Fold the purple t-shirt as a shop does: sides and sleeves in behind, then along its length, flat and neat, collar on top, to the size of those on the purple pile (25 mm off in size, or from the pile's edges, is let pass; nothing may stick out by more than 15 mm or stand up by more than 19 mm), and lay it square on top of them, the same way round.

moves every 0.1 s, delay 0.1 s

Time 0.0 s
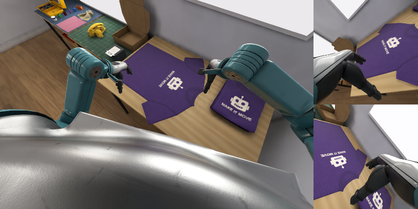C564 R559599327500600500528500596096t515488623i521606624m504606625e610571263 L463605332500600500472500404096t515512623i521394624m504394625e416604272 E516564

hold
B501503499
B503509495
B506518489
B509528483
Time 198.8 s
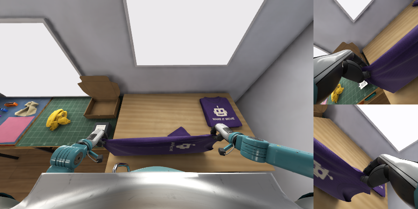C552 R580642305500600505500495600000t516543622i520558625m504556625e633562239 L430646301500600505500505400000t515457623i521444626m503447624e418604203 E500552

hold
hold
hold
hold
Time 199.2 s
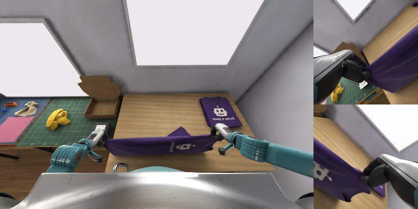C552 R580642305500600505500495600000t516543622i520558625m504556625e633562239 L430646301500600505500505400000t515457623i521444626m503447624e418604203 E500552

hold
hold
hold
hold
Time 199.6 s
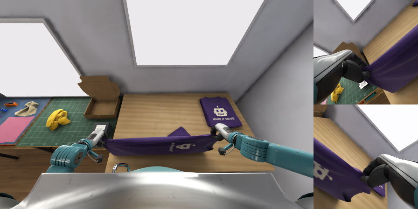C552 R580642305500600505500495600000t516543622i520558625m504556625e633562239 L430646301500600505500505400000t515457623i521444626m503447624e418604203 E500552

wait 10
L500501500499500500500
R500501499499500500500
R500503498498500500500 L500503499498500500500
R500505498497500500500 L500504497497500500500
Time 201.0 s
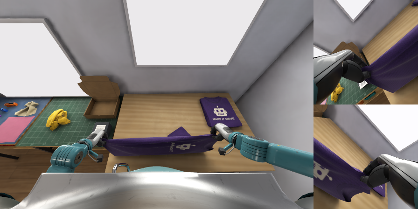C552 R580642305500600505500495600000t516543622i520558625m504556625e633562239 L430647301500600504500504400000t515457623i521444626m503447624e418604203 E500552

R500506498496500500500 L500506497496500500500
R500507497495500500500 L500508497495500500500
R500509497494500500500 L500510496494500500500
R500512497493500500500m500487493 L500511497493500500500
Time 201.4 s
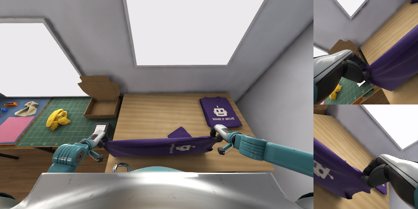C552 R580645304500600499500501600000t516543622i520558625m504556625e632564240 L430649299500600499501499400000t515457623i521444626m503447624e418605205 E500552

R501513499493500500500 L500512498493500500500
R500514500493500500500m501487493 L500513499493500500500
R500515500493500500500 L499515500493500500500
R500514501494500500500 L499515501493500500500
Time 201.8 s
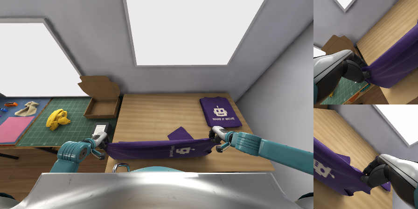C552 R580650303500599489500511599000t516543622i520558625m503556625e631567241 L430654298500599489501489401000t515457623i521444626m503447624e417606208 E500552

R500512503495500500500 L500513503495501500500
R500511506496500500500 L500511505496501500500
R500510509 L500509509
R500510512498500500500 L500508512498500500500
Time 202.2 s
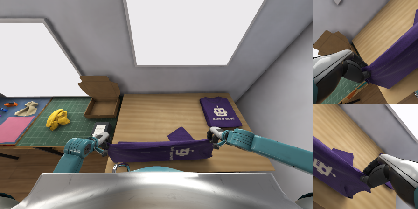C552 R580656304500598481500519598000t516543622i520558625m504556625e629572244 L430660299500598481500481402000t515457623i521444626m503447624e417608213 E500552

R500509513 L500508512
R500508514498500499500 L500508512498500500500
R500508513 L500508512
R500508512499500500500 L500508511499500500500
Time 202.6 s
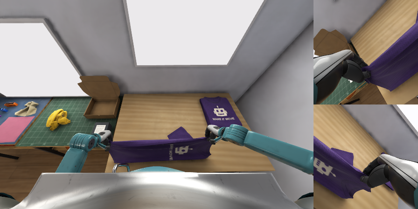C552 R580660309500598479500521598000t516543622i520558625m504556625e626576247 L430664304500598478500478402000t515457623i521444626m503447624e418610219 E500552

R500509512499500500500 L499507511499500500500
R500508513499500500500 L500507511498500500500
R500508513499500500500 L500507511
R500507512499500500500 L500507511499500500500
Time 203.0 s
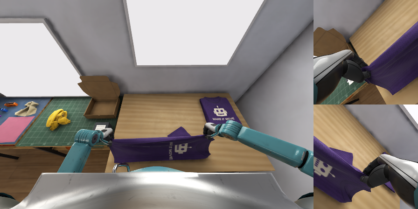C552 R580663314500597477500523597000t516543622i520558625m504556625e623580251 L430667309500597476500476403000t515457623i521444626m503447624e418611225 E500552

R500507511499500500500 L499506511499500500500
R500507511499500500500 L500506511
R500506510 L500505510
R500505509499500500500 L500504508499500500500
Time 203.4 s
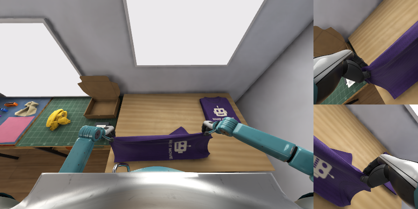C552 R580667319500597475500525597000t516543622i520558625m504556625e620583254 L430670313500597475500475403000t515457623i521444626m503447624e419612231 E500552

R501503507 L500503506
R500502506 L500503505
R500502503
R500501502 L500501501
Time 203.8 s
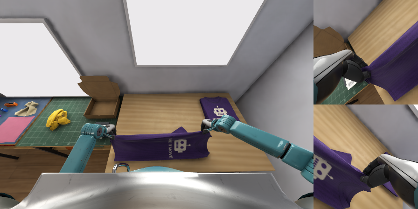C552 R580668322500597474500526597000t516543622i520558625m504556625e618584256 L430671316500596474500474404000t515457623i521444626m503447624e420612234 E500552

L500500501
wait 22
Lm502511494
hold
hold
hold
hold
hold
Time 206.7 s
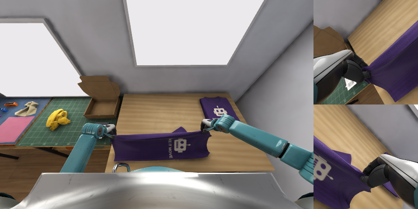C552 R580669323500597474500526597000t516543622i520558625m504556625e617585256 L430672316500597474500474403000t515457623i521444626m504447624e420612234 E500552

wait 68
R500501501 L500500501
R500501503 L499501502
R500502505 L500502504
R500503507 L500502507
R500504509499500500500 L500503509
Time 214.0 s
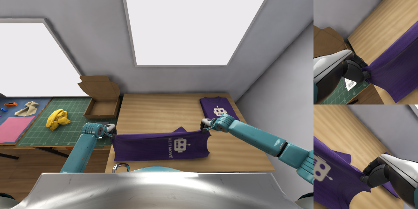C552 R580669324500597474500526597000t516543622i520558625m504556625e617585257 L430672318500597474500474403000t515457623i521444626m504447624e420612235 E500552

R500505512 L499505511
R500506513 L500505511499500500500
R499506513 L500505511
R500506512499500500500 L500505512
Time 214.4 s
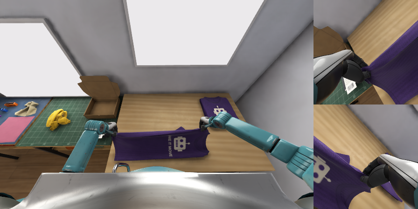C552 R580672329500596473500527596000t516543622i520558625m504556625e614587261 L430674322501596473500473404000t515457623i521444626m504447624e421612240 E500552

R500506512 L499506511499500501500
R500506512 L499506511
R500507511499500500500 L500506511499500500500
R500507512 L500506511
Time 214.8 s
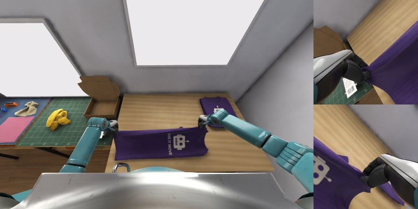C552 R579674334500596472500528596000t516543622i520558625m504556625e610589265 L430677327500596472500472404000t515457623i521444626m504447624e422612246 E500552

R501507512499500500500 L500506511499500500500
R500507512499500499500 L500506511
R500508511 L500506511499500500500
R500507510499500500500 L500506509499500500500
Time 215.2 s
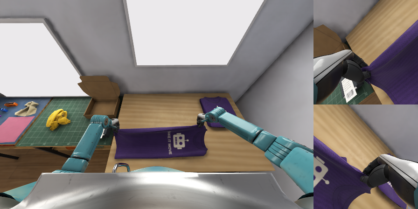C552 R579677339500595470500530595000t516543622i520558625m504556625e605590269 L430679331500595470500470405000t515457623i521444626m504447624e423611251 E500552

R500505508 L500505507499500500500
R500503505 L499503504
R501501503 L499501503
L500501501
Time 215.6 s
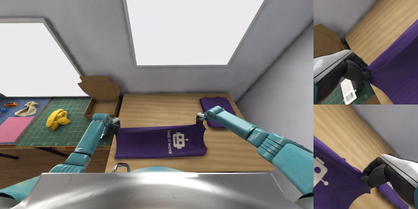C552 R580679342500595470500530595000t516543622i520558625m504556625e601591273 L430681334500595469500469405000t515457623i521444626m504447624e424611256 E500552

R500500501
L500500500
hold
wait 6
Re504500502 Le500504500
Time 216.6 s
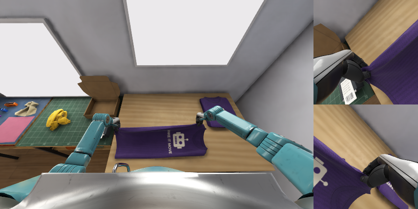C552 R580680342500595470500530595000t516543622i520558625m504556625e600591273 L430681334500595469500469405000t515457623i521444626m504447624e424611256 E500552

Re506502501 L500499500e499508499
R501499500e507505500 Le498510499
Re507506499 Le498510499
Re507507499 Le498512499
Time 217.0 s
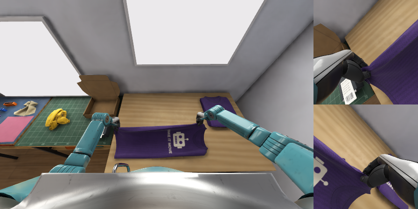C552 R580677342500595470500530595000t516543622i520558625m504556625e602590273 L430679334500595469500469405000t515457623i521444626m504447624e424611255 E500552

Re508508499 Le497514499
R500499500e509509499 Le497515499
R500499500499500500500e509510499 Le497516499
Re509511499 Le497518500
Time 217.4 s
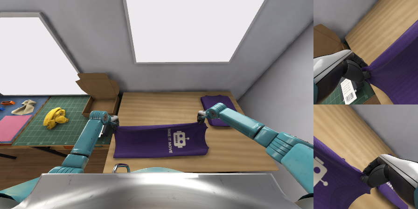C552 R580672341500595470500530595000t516543622i520558625m504556625e606588272 L430673333500595469500469405000t515457623i521444626m504447624e423611254 E500552

Re510512499 L500499500499500500500e496519500
Re510512499 Le496520501
Re510513499 Le496520501
Re510513500 Le497521501
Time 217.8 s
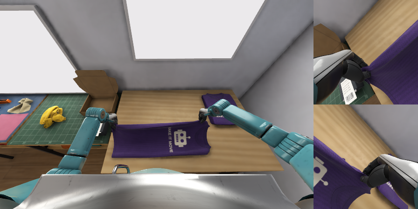C552 R580663340500595469500531595000t516543622i520558625m504556625e610585270 L430665333500595469500469405000t515457623i521444626m504447624e421611253 E500552

Re509513500 Le497521502
Re509513500 Le496520503
Re508513500 Le496520504
Re508513501 Le497520504
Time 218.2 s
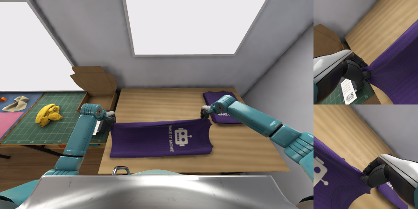C552 R580654339500595469500531595000t516543622i520558625m504556625e614581269 L430656331500595469500469405000t515457623i521444626m504447624e420610252 E500552

Re508512501 Le497520505
Re507513501 Le497520506
Re507513501 Le497520506
Re507513502 Le497520507
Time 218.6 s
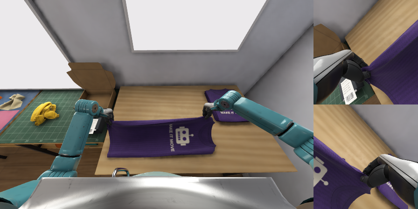C552 R580645337500595469500531595000t516543622i520558625m504556625e617578267 L430647329500595469500469405000t515457623i521444626m504447624e418610252 E500552

Re507513502 Le497520507
Re506513502 Le497520508
Re506513502 Le497519509
Re506513503 L500501500e498519509
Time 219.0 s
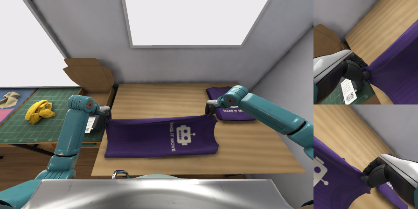C552 R580636335500595469500531595000t516543622i520558625m504556625e620574266 L430638327500595469500469405000t515457623i521444626m504447624e417609253 E500552

Re505513503 Le498519510
Re505513503 Le498519511
Re505513503 Le498518511
R500501500e504511503 Le498516510
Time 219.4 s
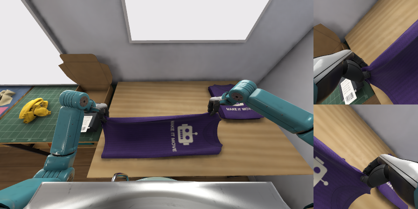C552 R580627332500595469500531595000t516543622i520558625m504556625e622570264 L430629325500595469500469405000t515457623i521444626m504447624e416608254 E500552

Re503509503 Le498512509
Re502508502 Le499510507
Re502506502 L499501500e499508506
Le499507505
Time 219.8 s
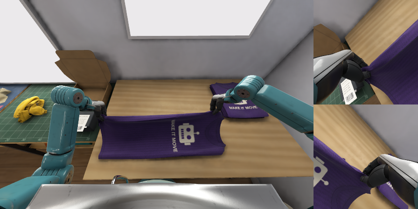C552 R579621330500595469500531595000t516543622i520558625m504556625e624568263 L430622322500595469500469405000t515457623i521444626m504447624e416607256 E500552

hold
L500501500
Re500503500 Le500502502
hold
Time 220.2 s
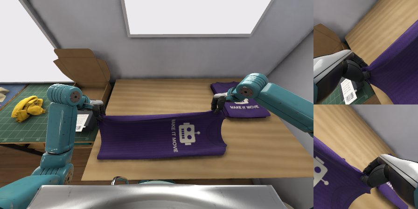C552 R579618330500595469500531595000t516543622i520558625m504556625e624567263 L430620322500595469500469405000t515457623i521444626m504447624e415607256 E500552

hold
hold
hold
hold
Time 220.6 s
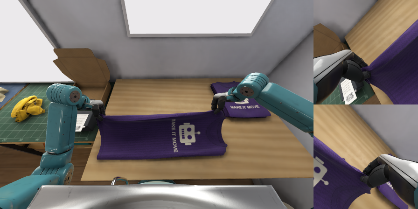C552 R580618329500595469500531595000t516543622i520558625m504556625e624567263 L430620322500595469500469405000t515457623i521444626m504447624e415607257 E500552

hold
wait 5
R500501501 L500500501
R500502502 L500501502
R500503504 L500503503
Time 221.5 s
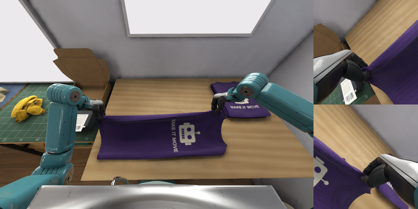C552 R579618330500595469500531595000t516543622i520558625m504556625e624567263 L430620322500595469500469405000t515457623i521444626m504447624e415607257 E500552

R500504505499500500500 L500504505499500500500
R500505507498500500500 L500505507498500500500
R500506509498500500500 L500505508498500500500
R500507511498500499500 L500507509498500500500
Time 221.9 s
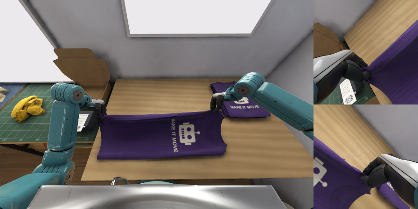C552 R579620332500594467500533594000t516543622i520558625m504556625e622569265 L430622324500594467500467406000t515457623i521444626m504447624e416607258 E500552

R500508511497500499500 L499508510497500500500
R500509511497500500500 L499508511497500500500
R500510511497500500500 L500508510497500500500
R500510511497500500500 L500508509497500500500
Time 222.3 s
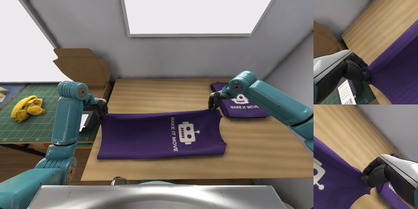C552 R579623336500593463500537593000t516543622i520558625m504556625e619571269 L430625328500593463500463407000t515457623i521444626m504447624e416605262 E500552

R500510510496500500500 L500509510497500500500
R500510510496500500500 L500510510496500500500
R500509510497500500500 L500509509496501500500
R500510510496500500500 L500509509496501500500
